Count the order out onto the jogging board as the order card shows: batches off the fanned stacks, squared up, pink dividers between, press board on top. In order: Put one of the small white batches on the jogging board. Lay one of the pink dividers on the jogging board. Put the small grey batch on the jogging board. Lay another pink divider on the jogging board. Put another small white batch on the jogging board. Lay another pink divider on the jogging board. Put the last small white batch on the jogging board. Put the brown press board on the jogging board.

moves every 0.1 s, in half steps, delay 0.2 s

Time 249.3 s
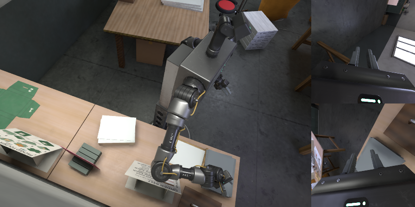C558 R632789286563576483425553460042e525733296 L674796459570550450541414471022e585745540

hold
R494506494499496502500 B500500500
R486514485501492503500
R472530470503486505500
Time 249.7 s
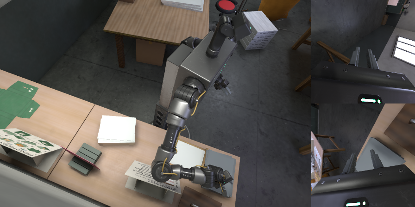C558 R632790286563576484426553459042e525733296 L674796459571550450541413471022e584745540

R459542458502480507500
R449550449500474508500
R443552447500472506500
R437554445498470506500
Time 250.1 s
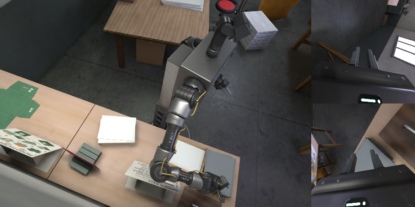C558 R625797278561579493429550450042e522730295 L674796459571550450541413471022e584745540

R437554447497470503500
R436552449494470500500
R434550450492472498500
R429548453490472497500
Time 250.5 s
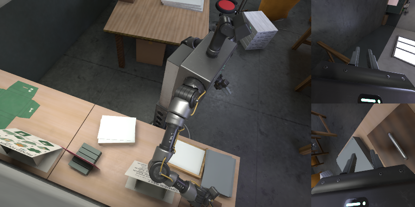C558 R612808268560580504441548435042e521728294 L674796459570550450541414471022e585745540

R428546455488472498500
R429544459485474500500
R436540463485478500500
R451528475487484500500
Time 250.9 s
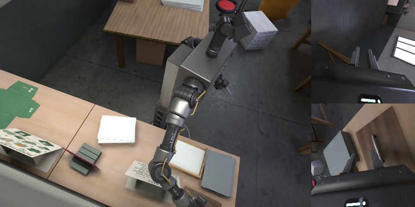C558 R598818258560580509455543421042e523728294 L674796459570550450541413471022e585745540

R471516485491492501500
R485508493496496501500
hold
hold
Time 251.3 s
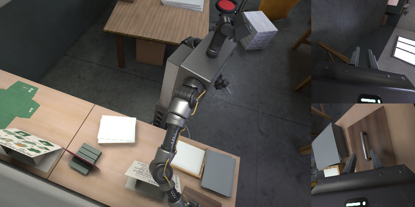C558 R590822254559580509462538416042e524728294 L674796459570550450541413471022e585745540

hold
R506506502
R512516502
R522530503
R531542501
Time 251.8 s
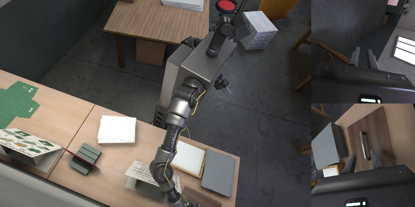C558 R591823255559580509462538415042e526730294 L674796459571550450541413471022e585745540

R537548503
R537548503499502502500
R532542504
R526534504
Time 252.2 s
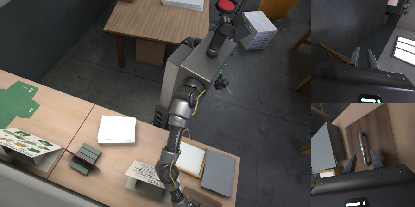C558 R597831255559580509462538415042e536736295 L674796459570550450541414471022e584745540

R516524503
R510516501
hold
hold
